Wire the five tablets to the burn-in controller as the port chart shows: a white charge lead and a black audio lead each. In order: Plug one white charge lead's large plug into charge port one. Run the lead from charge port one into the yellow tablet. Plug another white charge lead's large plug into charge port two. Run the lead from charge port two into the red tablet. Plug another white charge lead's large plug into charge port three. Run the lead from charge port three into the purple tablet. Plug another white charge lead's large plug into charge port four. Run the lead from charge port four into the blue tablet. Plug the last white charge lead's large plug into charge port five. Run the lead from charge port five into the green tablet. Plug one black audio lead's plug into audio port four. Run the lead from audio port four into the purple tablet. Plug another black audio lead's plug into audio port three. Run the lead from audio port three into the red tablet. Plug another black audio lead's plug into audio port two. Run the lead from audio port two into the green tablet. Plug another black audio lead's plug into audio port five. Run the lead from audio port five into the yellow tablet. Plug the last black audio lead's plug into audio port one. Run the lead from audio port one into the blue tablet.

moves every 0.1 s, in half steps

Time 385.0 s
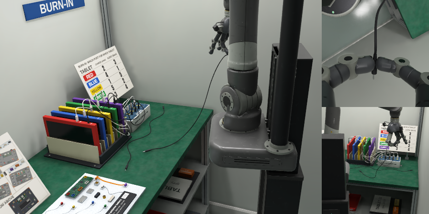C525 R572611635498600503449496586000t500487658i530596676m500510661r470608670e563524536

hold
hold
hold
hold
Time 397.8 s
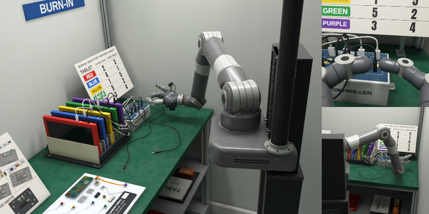C525 R472682684406503534534504594009t500483657i530625657m500515660r470624658e548594619

R549472449472524477500
R543482437466528471500
R535492430463530468500
R526500426461532465500
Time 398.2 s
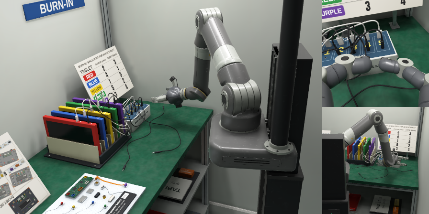C525 R480679672417529548554516583009t500483657i530624657m500515660r470624658e544566605

R523504423458536464500
R517506421458536464500
R511508419459536466500
R509510419458538468500
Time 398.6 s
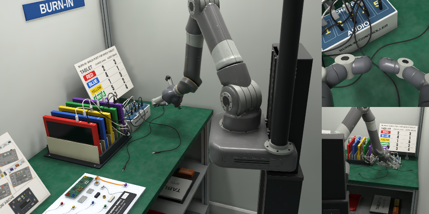C525 R486681652446566552581523554009t500483657i530624657m500515660r470624658e536546583

R508512418457540470500
R502512416459542471500
R498512415462542474500
R496510414463542479500
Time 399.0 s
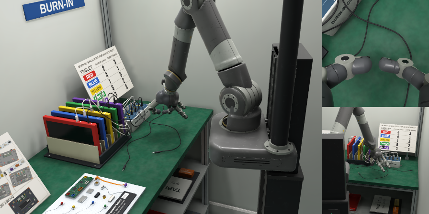C525 R488685634476588541597517520009t500483657i530624657m500515660r470624658e529538564

R497510418465542484500
R496510420467542484500
R494512413467546486500
R491514406468550489500
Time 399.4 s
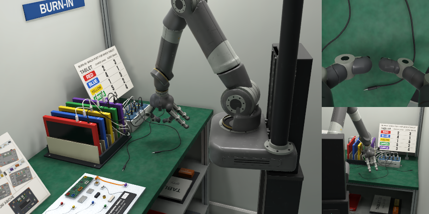C525 R488687614496597523598508482009t500483657i530624657m500515660r470624658e520537553

R492516402471552492500
R492516402474554495500
R490520401475556498500e484504484
R491524406478554501500e485506488
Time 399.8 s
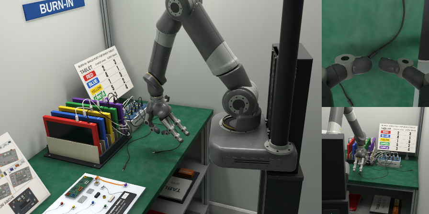C525 R486691592504600504582499443009t500483657i530624657m500515660r470624658e515539546

R493526423484548503500e478510484
R495528443489538502500e472514484
R495530466493528502500e469518491
R497526484495518502500e473516497
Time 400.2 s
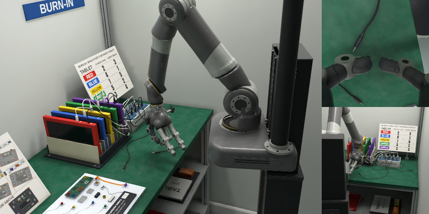C525 R485697581502600496564496423009t500483657i530624657m500515660r470624658e509541543

R499514496
hold
R500498500500500500500
hold
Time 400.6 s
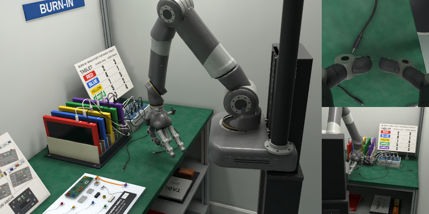C525 R485698581501600495562496422009t500483657i530624657m500515660r470624658e507542543

hold
hold
hold
hold
hold
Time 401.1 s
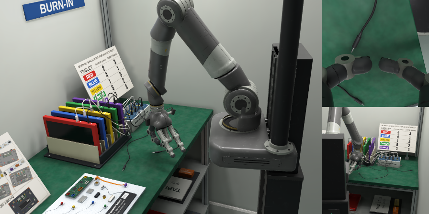C525 R485698581501600495562496422009t500483657i530624657m500515660r470624658e507542543

hold
hold
hold
R499502502500502500500
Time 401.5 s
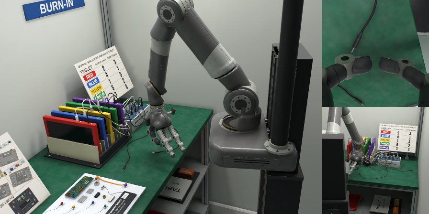C525 R485698581501600495562496422009t500483657i530624657m500515660r470624658e507542543

R499512508500512500500
R497522514500524500500e472520501
R498526518500528500500e468526501
R498524518500528500500e469526504
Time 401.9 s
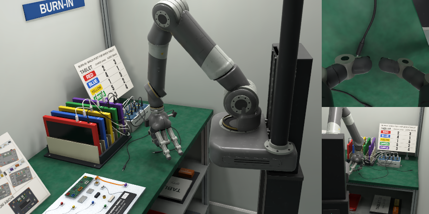C525 R485702583501600495550495413009t500483657i530624657m500515660r470624658e502546543

R498524518500530500500e468526501
R498524518502528501500e470528502
R498526518502528501500e471528503
R498524518499526502500e470530500
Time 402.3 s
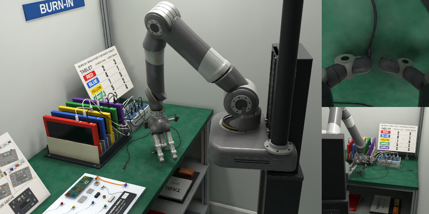C525 R484708587500600495529496404009t500483657i530624657m500515660r470624658e495553544

R499520510499516502500e478524503
R499518502e489512507
R502514501e495508509
R500508500e498504506
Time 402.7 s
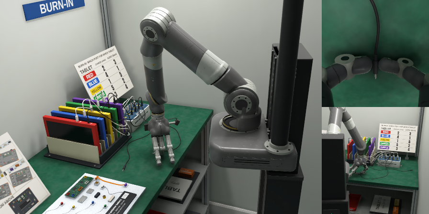C525 R484712589499600495522495403009t500483657i530624657m500515660r470624658e492557545

R500502500
hold
hold
hold
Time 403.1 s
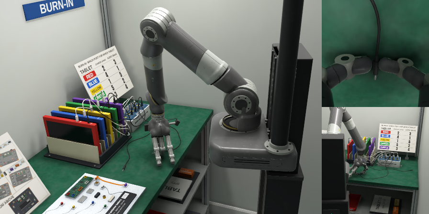C525 R484712589499600495522496403009t500483657i530624657m500515660r470624658e492557545

Rt500505500m500495500
R501500498500498500500
hold
Rt500499500m500499500
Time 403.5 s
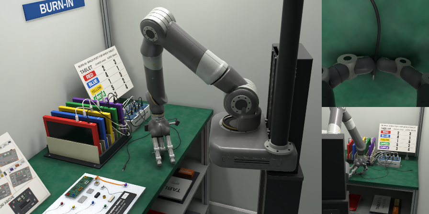C525 R484712589499600495523496403002t500486658i530624657m500512660r470624658e492557545

R500500500496498499500t500501499i500499501m500495497r500499500
R500498500492498497500i500498502r500498502
R500488500494500498500t500503499i500497502r500498502
R499476502496500499500i500497502m500496498
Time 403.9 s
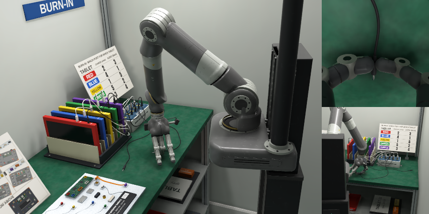C525 R484711589500600492524492403001t500486657i530622659m500510659r470621661e492557545

R500470500t500504498i500498502m500495498r500499500
R500470500498500499500i500495504m500494497r500498501
R500482500t500505498i500494505m500493497r500498501
R500494500t500505497i500496503m500492496r500494504
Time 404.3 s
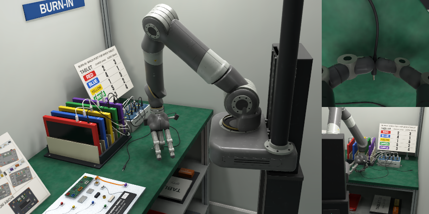C525 R484706588500600490524490403001t500486658i530617663m500510660r470619662e494554543

Rt500506497i500496503m500491496
Ri500497502m500490495r500495504
R500496500499498502500t500507496i500496502m500489494r500496503
R497484501500490506500
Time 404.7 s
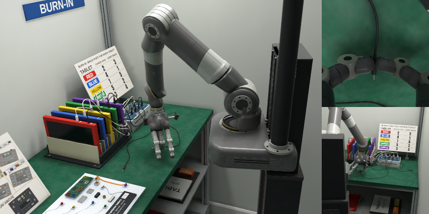C525 R484705588500600490525490404001t500486658i530613666m500510660r470613666e494553543

R494468506500478511500t500508495i500497502m500488493r500497502
R485452512500464517500
R476440515505454521500t500509495i500497502m500486492r500497502
R466434520513450524500
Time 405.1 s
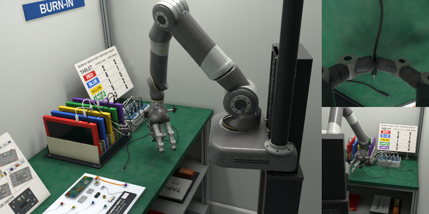C525 R480695591490599491549497413001t500486658i530610668m500510660r470610668e505544545

R459430522521450524500t500510494i500497502m500485491r500497502
R452428523530452523500
R450430523538458524500t500511493i500497502m500483490r500497502
R447430519545464522500
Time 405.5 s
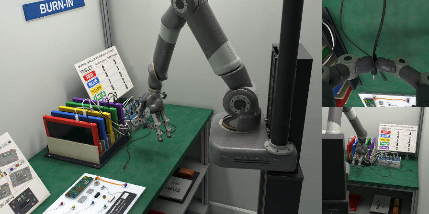C525 R470680596473596506575525439001t500486658i530607670m500510660r470608670e521534542

R447434518548470519500t500512493i500497502m500482489r500497502
R456450512542480515500
R470464508531490509500t500513492i500497501m500481488r500497502
R476472507525494507500i500497501m500480487r500497501
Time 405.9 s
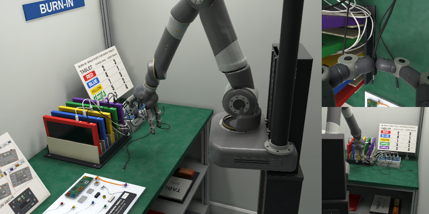C525 R460668600461587529580548464000t500487658i530604672m500510661r470605671e532530539

R476472502525494507500
R470466507533494507500t500514491i500498501m500479486r500497501
R456454506549494506500t500514490m500478485r500498501
R448448503557494505500i500498502m500477484r500498501
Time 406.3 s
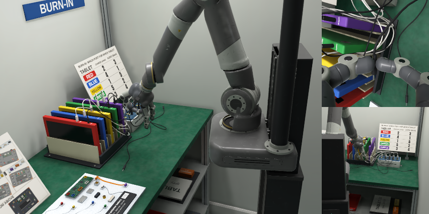C525 R453660602455574549579559483000t500487658i530601673m500510661r470601673e535529540

R447450500563496503500
R447454500564496499500t500515489i500497502m500476483r500497502
R446460496566496493500
R448464492567498490500t500516489m500475482r500497502
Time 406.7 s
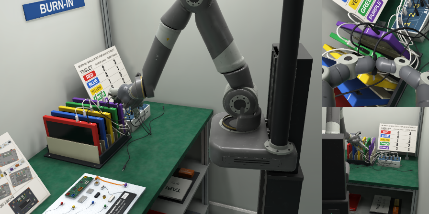C525 R442650603453549573579560512000t500487658i530600674m500510661r470599674e523533536

R449470488567496485500i500497501m500474482r500497501
R451480489564492480500
R453492488564490476500e401566461
R453506488558488474500t500517488i500498501r500499501e408570461
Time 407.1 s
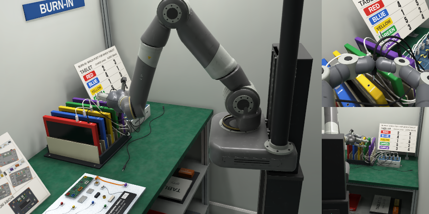C525 R430643601452512587585530543000t500487658i530596676m500510661r470596676e503544530

R456522491547488474500
R466532499536490476500
R475534504525492483500
R482528504514494490500
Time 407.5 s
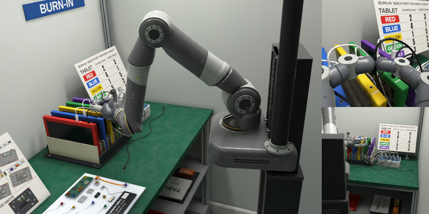C525 R422648600446497584584502554000t500487658i530595676m500510661r470595676e489557527

Rm500473481
R498504499
hold
R500500500
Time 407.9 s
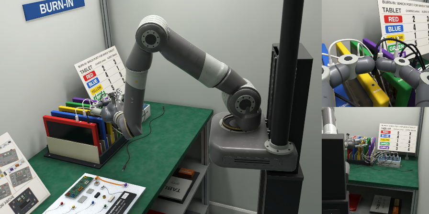C525 R421650600445496583583499555000t500487658i530595676m500510661r470595676e487559527

hold
R502504501501500498500
R501510498
R499512497501500498500
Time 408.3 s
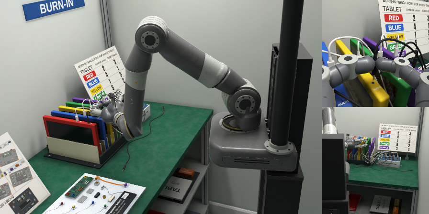C525 R421651600445497583583498555000t500487658i530595676m500510661r470595676e486560527

R498508499
R499506502
R499506502
R499508502
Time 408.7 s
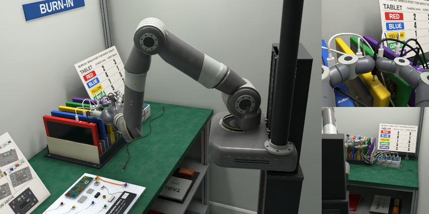C525 R421653600445497583583498555000t500487658i530595676m500510661r470595676e485561526

R500512500
R500510500
R500506500
R502504501500500500500
hold
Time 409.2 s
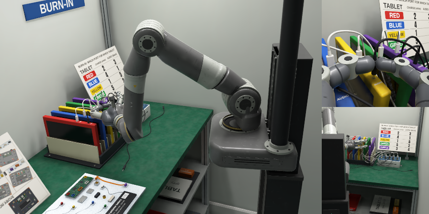C525 R421654600445496583583498555000t500487658i530595676m500510661r470595676e484563526

hold
R501512498
R501520498
R500522500
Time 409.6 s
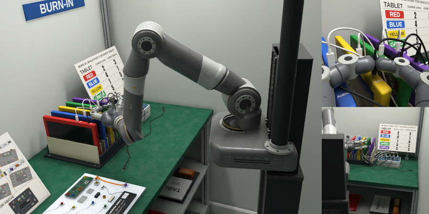C525 R421656600445496583583498555000t500487658i530595676m500510661r470595676e483564526

R502520501
R502520501
R502516501
R503510499
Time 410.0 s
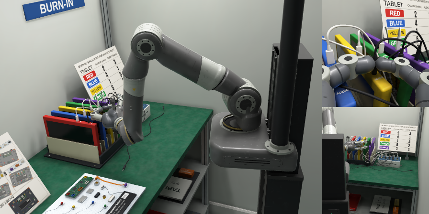C525 R421657600445496583583498555000t500487658i530595676m500510661r470595676e482565526

R503504499
hold
hold
R502502501t500516489i500503499m500475482r500502498
R502500501t500508494i500514492m500486490r500514492
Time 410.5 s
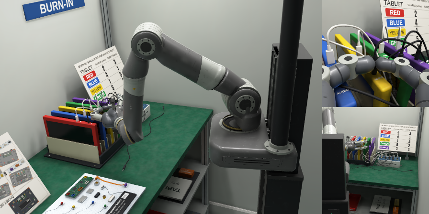C525 R421657600445496583583498555000t500487658i530596676m500510661r470596676e483565526

R502498501t500500498i500517491m500499497r500517491
Rt500496499i500526482m500504499r500523486
R501496498i500518487m500505499r500518487
R501494498t500496500i500513490m500505500
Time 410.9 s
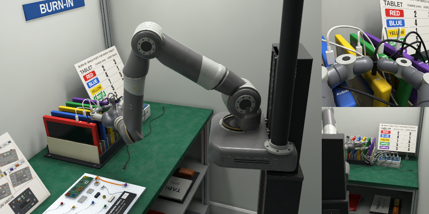C525 R421656600445496583583498555006t500484657i530621660m500514660r470620661e483564526

R504494495m500502500r500507494
R508490490t500499500
R514482479
R520474473501500498500t500501500
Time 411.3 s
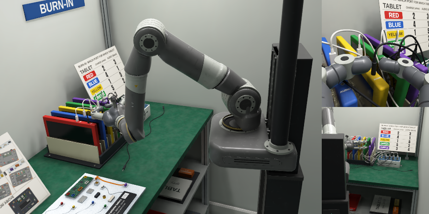C525 R423653596445497583583497555009t500482657i530625657m500515660r470625657e485562524

R525464477505498491500
R528458493508494484500e544452509
R534450525510492472500e563436533
R543444558511490462500
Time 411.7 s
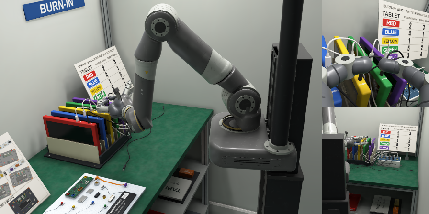C525 R430643598441501580579480558008t500483657i530625657m500515660r470625657e495550526

R548446580508488454500
R548456593503490450500
R547466597499490449500
R543474596494492449500
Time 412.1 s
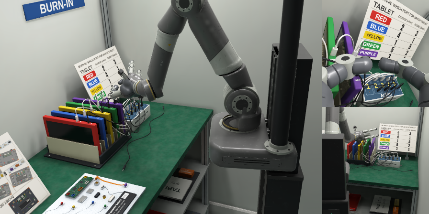C525 R439635616438519576563454562008t500483657i530625657m500515660r470625657e519535536

R544480594492492451500
R540484590489492452500
R540490590489492454500
R539496590487492453500
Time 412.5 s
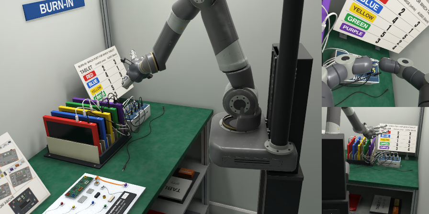C525 R450632639447548570536438570008t500483657i530625657m500515660r470625657e533529539

R539502590485492452500
R539506590483488452500
R544512592484486450500
R546516592484484450500
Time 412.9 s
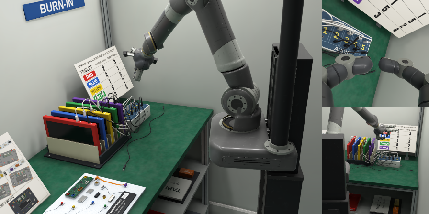C525 R459634659464572559505439579008t500483657i530625657m500515660r470625657e530531546

R543522589483482452500
R545528590482478454500
R546534588482474454500
R544542585484468454500
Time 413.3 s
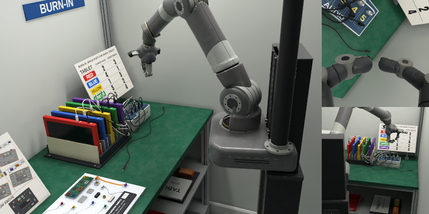C525 R470641679484589543469454583008t500483657i530625657m500515660r470625657e522541564

R541548582485464457500
R542554578488460462500
R542560574488456466500
R541566570489454471500
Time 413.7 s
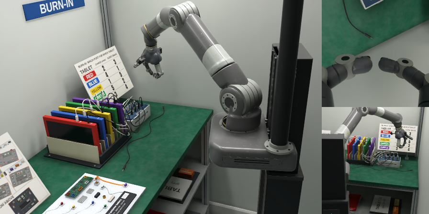C525 R480654695499595530433477571008t500483657i530625657m500515660r470625657e517557585

R539574564490450475500
R537582557491448482500
R535590552493448489500
R529600544494448494500
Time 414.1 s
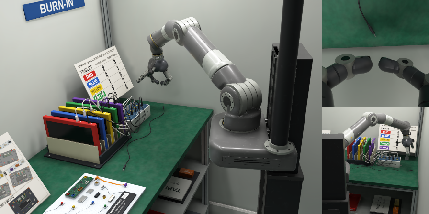C525 R488673708501597523409492540008t500483657i530625657m500515660r470625657e520575602

R524606536494452498500
R517598525496460501500
R511584512497470503500
R504562506499480504500
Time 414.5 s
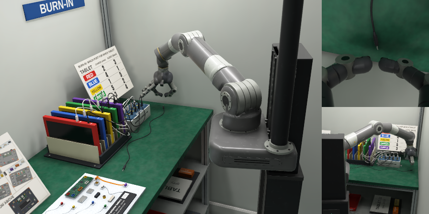C525 R491694712495598518401493513008t500483657i530625657m500515660r470625657e526591612

R501542503501488503500
R498520499
hold
R500500500500500500500
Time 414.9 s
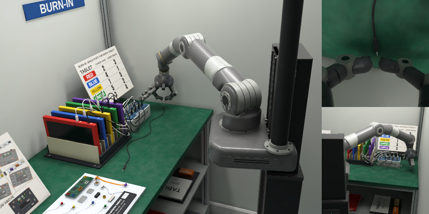C525 R491698712494598518401492510008t500483657i530625657m500515660r470625657e527594614

hold
hold
R498520499494498500500
R496542501490496499500
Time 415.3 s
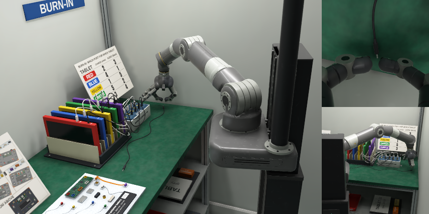C525 R491701712494599515401493509008t500483657i530625657m500515660r470625657e527597614

R495554502489496496500
R495548502491496497500
R496536499494498498500
R500524500
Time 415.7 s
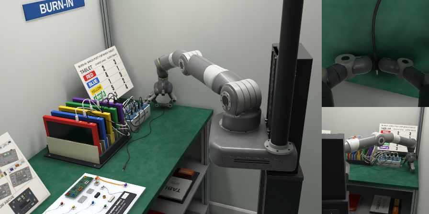C525 R490711712496600509400495507008t500483657i530625657m500515660r470625657e526614617

R498512499
R500506500
R500502500
hold
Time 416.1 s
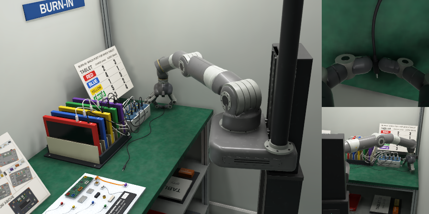C525 R490712712496600509400495507008t500483657i530625657m500515660r470625657e526616617

hold
R500500500t500504500m500496500
hold
Rt500504500m500496500
R500500500t500504500m500499500
